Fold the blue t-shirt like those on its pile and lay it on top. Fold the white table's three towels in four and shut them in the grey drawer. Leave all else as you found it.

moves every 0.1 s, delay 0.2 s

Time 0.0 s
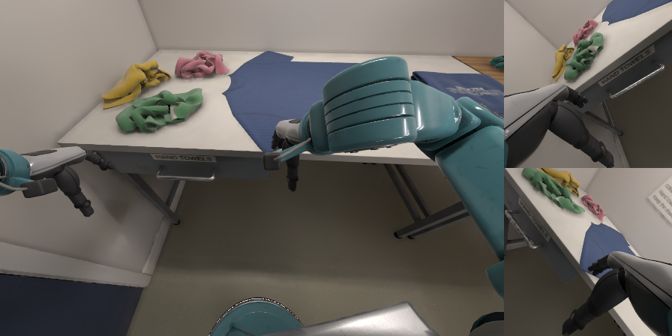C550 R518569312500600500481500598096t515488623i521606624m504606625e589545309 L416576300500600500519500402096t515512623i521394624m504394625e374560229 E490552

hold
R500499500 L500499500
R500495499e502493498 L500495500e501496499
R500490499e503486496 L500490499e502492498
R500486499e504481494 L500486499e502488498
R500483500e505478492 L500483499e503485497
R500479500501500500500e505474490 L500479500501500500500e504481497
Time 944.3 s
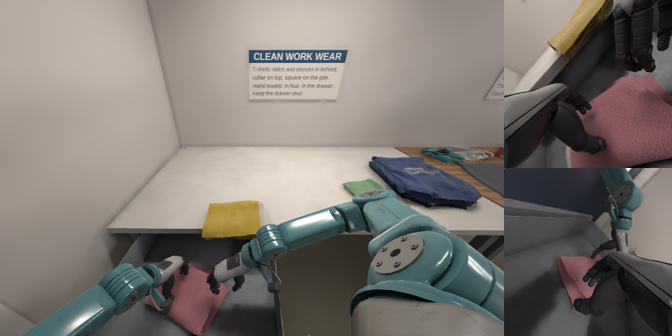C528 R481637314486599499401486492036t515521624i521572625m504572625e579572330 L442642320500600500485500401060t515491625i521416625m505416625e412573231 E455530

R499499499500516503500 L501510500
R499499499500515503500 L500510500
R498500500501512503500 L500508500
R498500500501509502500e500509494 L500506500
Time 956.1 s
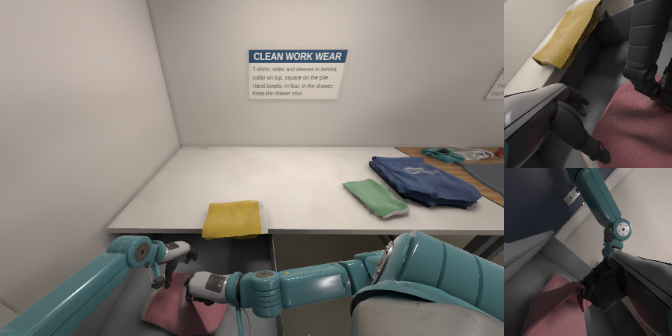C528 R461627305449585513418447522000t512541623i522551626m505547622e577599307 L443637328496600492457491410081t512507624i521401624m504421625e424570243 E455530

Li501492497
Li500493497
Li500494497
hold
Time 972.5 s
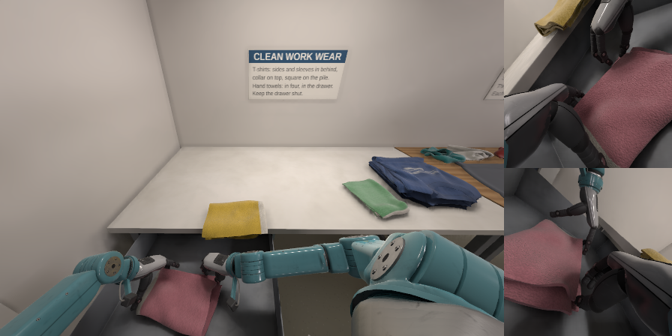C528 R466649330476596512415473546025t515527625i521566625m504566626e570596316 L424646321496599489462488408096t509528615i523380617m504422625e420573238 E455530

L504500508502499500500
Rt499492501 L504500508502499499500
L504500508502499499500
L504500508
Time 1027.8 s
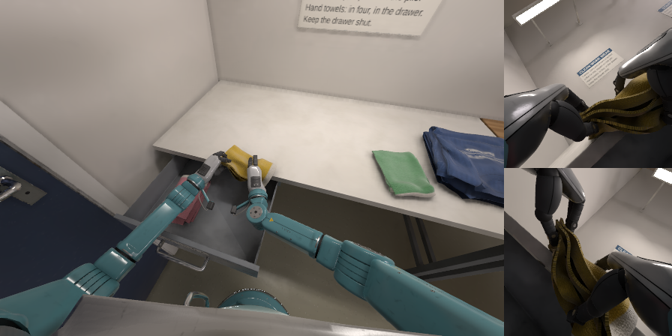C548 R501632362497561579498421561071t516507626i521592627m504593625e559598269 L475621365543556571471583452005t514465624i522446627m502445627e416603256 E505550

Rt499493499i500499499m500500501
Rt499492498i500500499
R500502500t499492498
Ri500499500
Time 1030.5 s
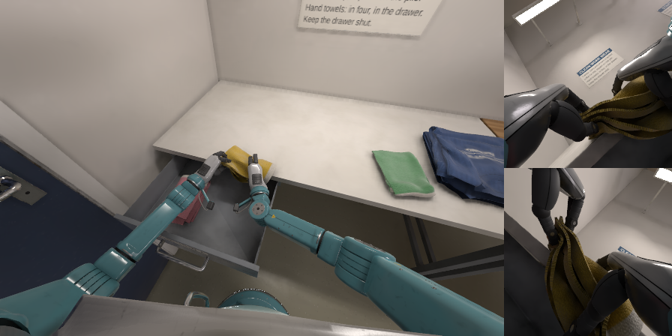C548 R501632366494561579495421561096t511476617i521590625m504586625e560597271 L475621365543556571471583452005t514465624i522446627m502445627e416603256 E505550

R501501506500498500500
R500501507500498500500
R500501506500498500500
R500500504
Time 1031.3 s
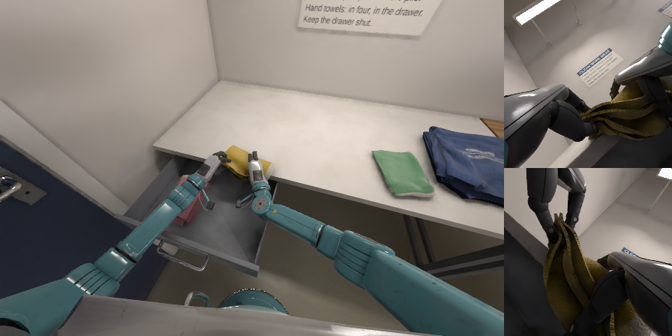C548 R500632369490561578493421561096t512475617i521589626m504586625e559595273 L475621365543556571471583452005t514465624i522446627m502445627e416603256 E505550

Ri500502501m500516500
Ri501519496m500519499
Ri502519496m500519499
Ri502519495m500519496
Ri502518493m500518495
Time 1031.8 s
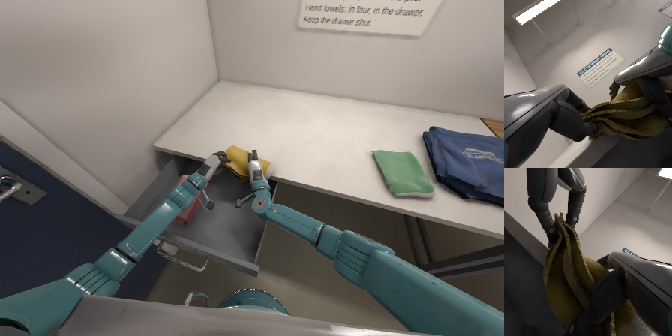C548 R500632369490561578493421561096t512475617i521598625m504601625e559595273 L475621365543556571471583452005t514465624i522446627m502445627e416603256 E505550

Ri501515493m500516495
Ri501513494m500511497
Ri500508496m500507499
Ri500505497m500506499
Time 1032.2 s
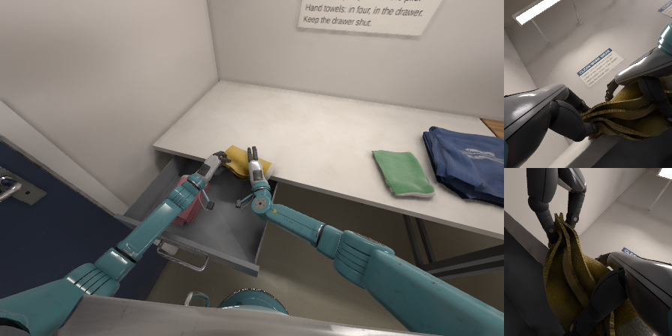C548 R500632369490562578493421561096t512474617i523620617m504622620e559595273 L475621365543556571471583452005t514465624i522446627m502445627e416603256 E505550

Rm500506499
hold
hold
hold
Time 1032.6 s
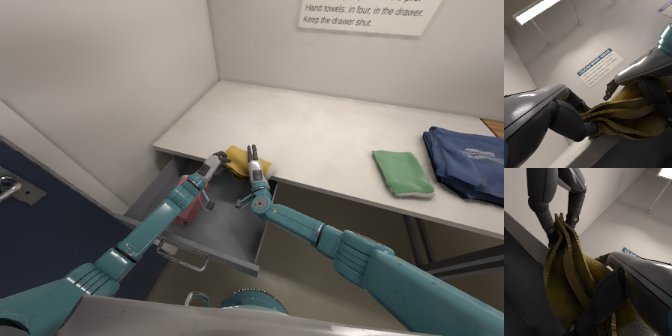C548 R500632369490562578493421561096t512475617i523624615m504630619e559595273 L475621365543556571471583452005t514465624i522446627m502445627e416603256 E505550

R502501500500501500500
R502502499500502500500
R502503498500504500500
R502503498500506500500
R502504497500506500500
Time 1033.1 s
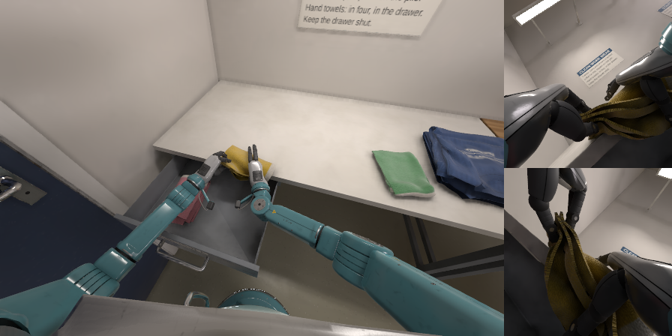C548 R500632369492562578494421561096t512475617i523624615m504631619e558595273 L475621365543556571471583452005t514465624i522446627m502445627e416603256 E505550

R502505497500506500500e493498501
R502505497500506500500e493497503
R502503497500506500500e492497502
R502504497500506500500
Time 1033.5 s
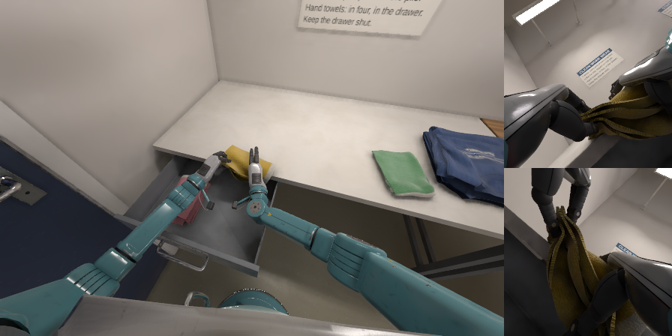C548 R502634368498562579499421562096t512475617i523624615m504631619e555596272 L475621365543556571471583452005t514465624i522446627m502445627e416603256 E505550

R501504497500506500500
R501503497500505500500e492498502
R501502498500504499500e496497504
R501501500e498498502
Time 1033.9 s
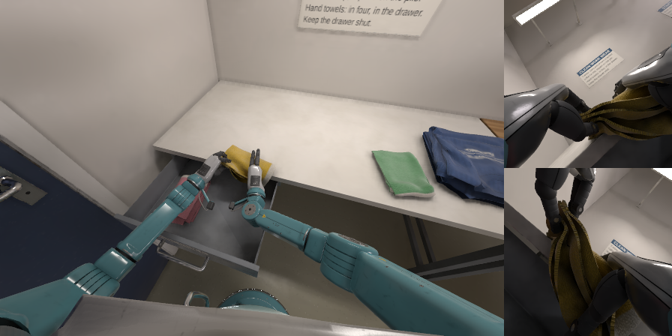C548 R503636367505562579505421561096t512475617i523624615m504631619e551595272 L475621365543556571471583452005t514465624i522446627m502445627e416603256 E505550

hold
hold
hold
R499500500
R497500500
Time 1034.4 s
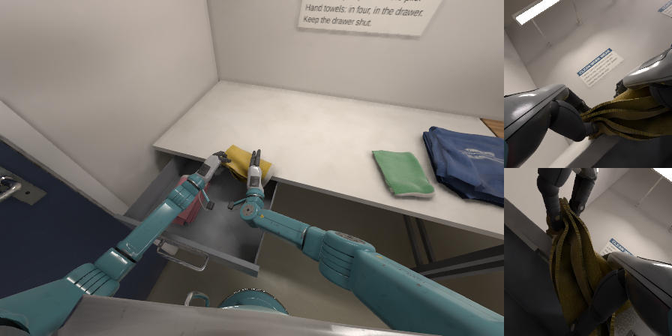C548 R503636366508562578506421561096t512475617i523624615m504631619e550594273 L475621365543556571471583452005t514465624i522446627m502445627e416603256 E505550

R495501501e494495504
R493500501e492494505
R492500502e491495503
R492500501e490497501
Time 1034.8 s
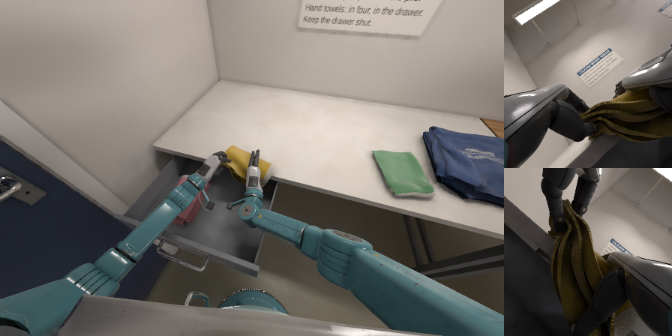C548 R502637366509561578506421561096t512475617i523624615m504631619e548593274 L475621365543556571471583452005t514465624i522446627m502445627e416603256 E505550

R493500501
R493500501
R494501501
R495500501
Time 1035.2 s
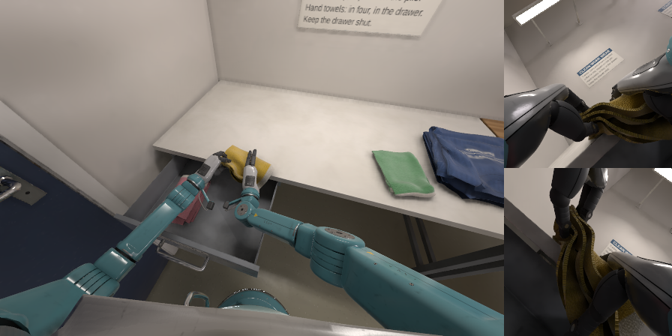C548 R499636367509562578506421561096t511475617i523624615m504631619e544592275 L475621365543556571471583452005t514465624i522446627m502445627e416603256 E505550

hold
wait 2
Rt501509504
Rt503519507
hold
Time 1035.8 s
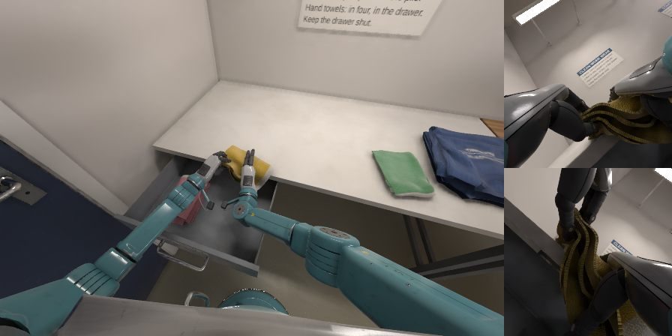C548 R497636367508562578506421561096t511475617i523624615m504631619e542591274 L475621365543556571471583452005t514465624i522446627m502445627e416603256 E505550

hold
hold
Rt500502500
hold
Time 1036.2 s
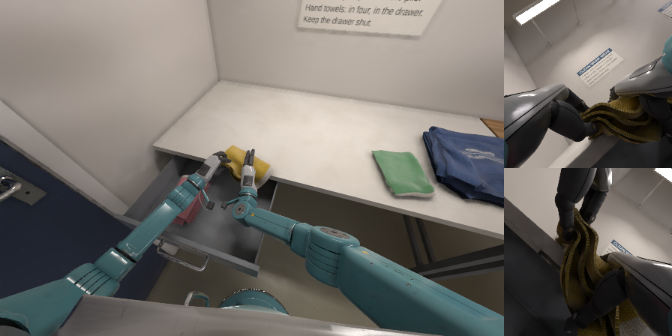C548 R497636367508562578506421561096t514493624i523624615m504631619e542591274 L475621365543556571471583452005t514465624i522446627m502445627e416603256 E505550

hold
Rt500499500
Rt500498500
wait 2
R500500497
R500500494t500501500
R500500491
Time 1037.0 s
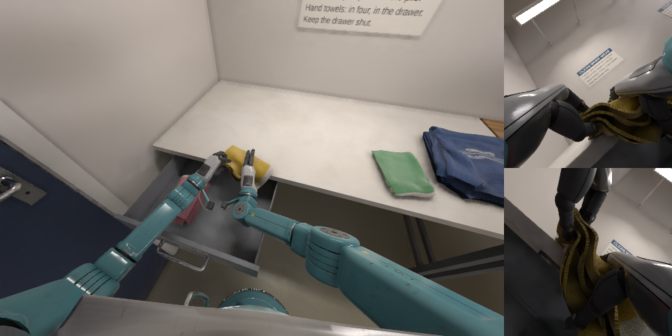C548 R497636367508562578506421561096t514493624i523624615m504631619e542591274 L475621365543556571471583452005t514465624i522446627m502445627e416603256 E505550

R500500490
R501500489
R502499489
R502499490
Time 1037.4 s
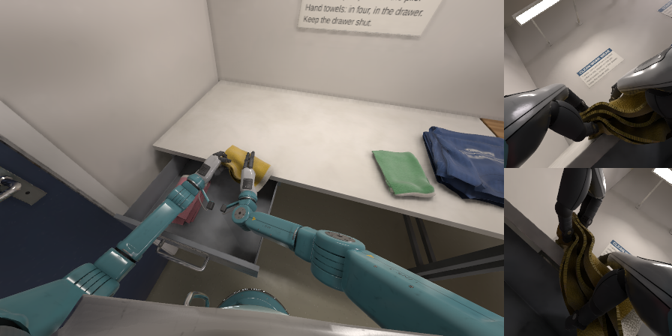C548 R497636363508562578506421561096t514494624i523625615m504631619e545593273 L475621365543556571471583452005t514465624i522446627m502445627e416603256 E505550

R503498491
R503497491499501501500
R505497492499502501500e510501501
R505497492499502500500
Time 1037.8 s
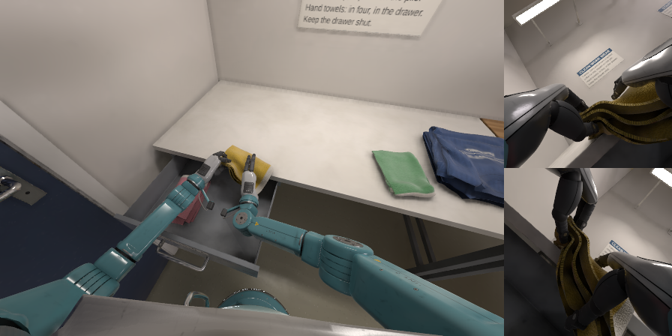C548 R498636359508562578506421561096t514494624i523625615m504631619e549595271 L475621365543556571471583452005t514465624i522446627m502445627e416603256 E505550

R506496492499502500500
R507495492499502500500
R507495493499502500500
R506496495
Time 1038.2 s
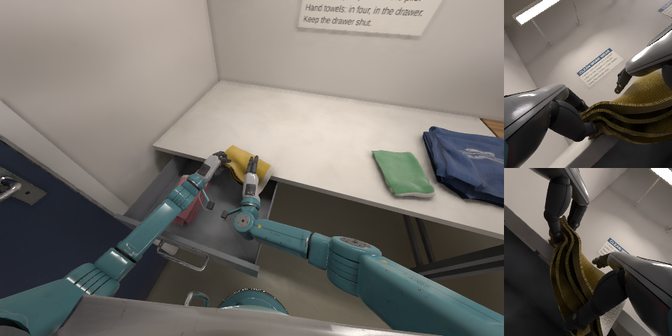C548 R501634355510563577509423563096t514494624i523625614m504631619e554596271 L475621365543556571471583452005t514465624i522446627m502445627e416603256 E505550

R505497496499501500500
hold
hold
hold
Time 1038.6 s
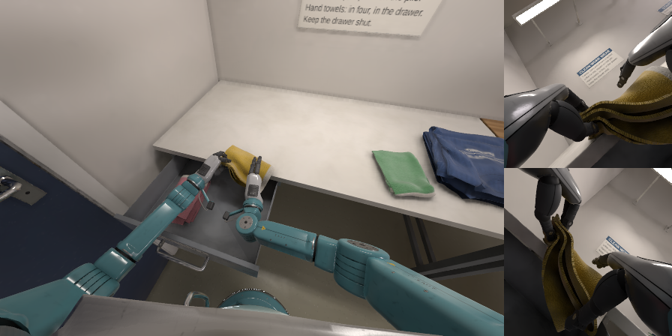C548 R503632353512564576510423564096t514494624i523625614m504631619e558597270 L475621365543556571471583452005t514465624i522446627m502445627e416603256 E505550

hold
hold
Rt498490498i499489506m500488505
Rt497481494i498484509m500482508
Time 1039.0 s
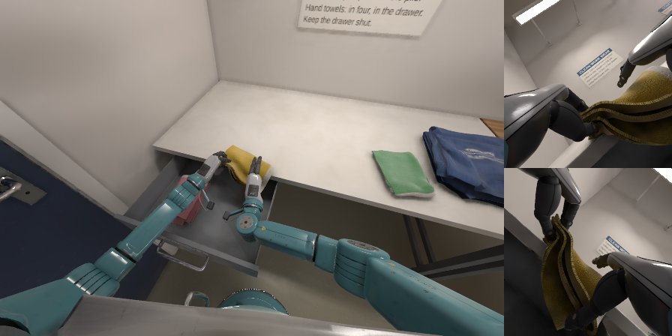C548 R503632353512564576510423564096t514494624i523625614m504631619e558597270 L475621365543556571471583452005t514465624i522446627m502445627e416603256 E505550

Rt497479491i498483508m500483506
Ri499488505m500487503
Rm500492501
Rm500492500
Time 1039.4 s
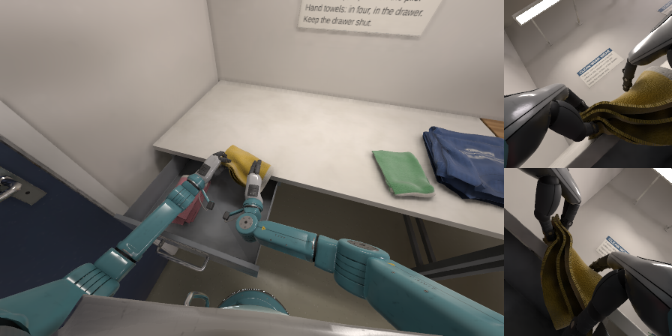C548 R503632353512564576510423564096t511476618i521608623m504614626e558597270 L475621365543556571471583452005t514465624i522446627m502445627e416603256 E505550

R500500500m500493500
Rm500494499
Ri500499500
hold
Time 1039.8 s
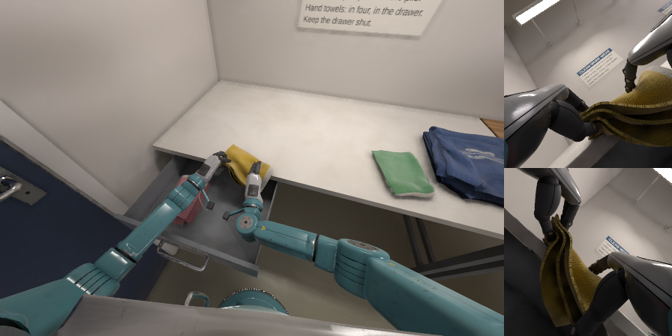C548 R503632353512564576510423564096t511471615i521603625m504607626e558597270 L475621365543556571471583452005t514465624i522446627m502445627e416603256 E505550

hold
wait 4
R500502500499500500500
R499504499498500500500
R499506499498500501500
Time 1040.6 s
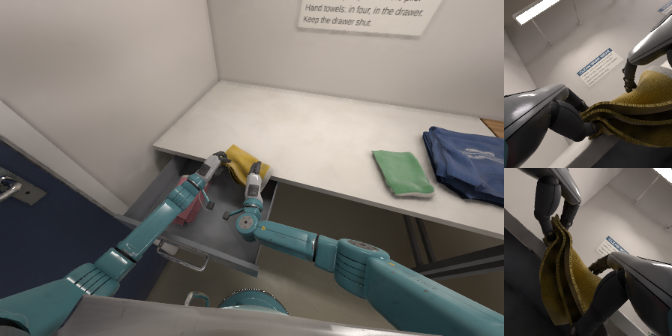C548 R503632353512564576510423564096t511471615i521603625m504604625e558597270 L475621365543556571471583452005t514465624i522446627m502445627e416603256 E505550

R499506499498500501500
R499505499498500500500
hold
R500502500
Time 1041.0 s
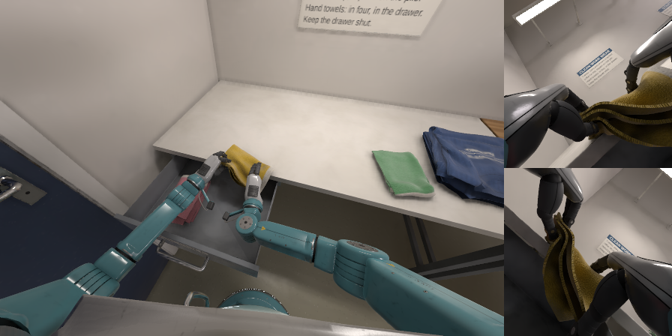C548 R503634352511566574511425565096t511471615i521604625m503605624e557598270 L475621365543556571471583452005t514465624i522446627m502445627e416603256 E505550

hold
hold
R500501500497500501500
R500499501495499501500
R501498501493499501500
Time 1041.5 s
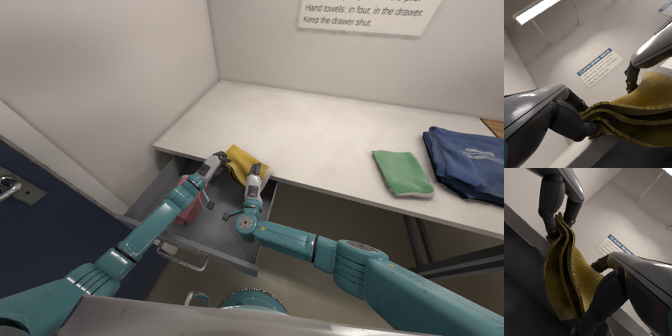C548 R503634352512567574511425566096t511471615i521605624m503606624e557598270 L475621365543556571471583452005t514465624i522446627m502445627e416603256 E505550

R501497501492499501500
R502497502491499501500
R502497503490499501500
R502497503490499501500
